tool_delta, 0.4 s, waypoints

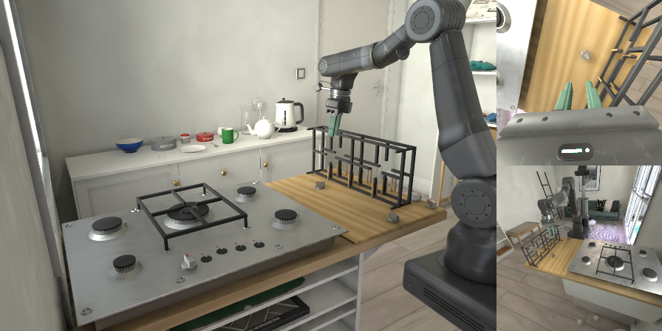R 289 283 1262, -13 99 5, 56 4 83, 24. Base. Camera 519, -1 30 95, 100 4 0

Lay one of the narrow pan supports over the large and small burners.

R444611487512524450500 B500500500
